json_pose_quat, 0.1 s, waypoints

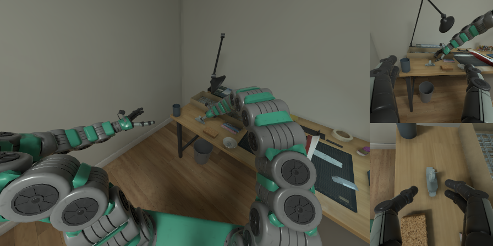R 828 -43 93, 49 42 -77, 77 -62 15, 52, tips 0 -35 145, 12 34 146, -12 34 146. L 553 308 280, 72 -70 -7, -69 -72 4, 126, tips 0 75 145, 12 -74 147, -12 -74 147. Camera 32 11 737, 73 10 -68, 13 -99 0
{"right": {"position": [0.828, -0.043, 0.093], "rotation": [0.079, -0.836, -0.430, -0.332], "gripper": 0.052, "thumb": [0.000, -0.035, 0.145], "index": [0.012, 0.034, 0.146], "middle": [-0.012, 0.034, 0.146]}, "left": {"position": [0.553, 0.308, 0.280], "rotation": [0.270, 0.683, -0.260, 0.626], "gripper": 0.126, "thumb": [0.000, 0.075, 0.145], "index": [0.012, -0.074, 0.147], "middle": [-0.012, -0.074, 0.147]}}

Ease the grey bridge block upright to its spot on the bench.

{"right": {"position": [0.833, -0.040, 0.084], "rotation": [0.079, -0.836, -0.430, -0.333]}, "left": {"position": [0.554, 0.308, 0.280]}}
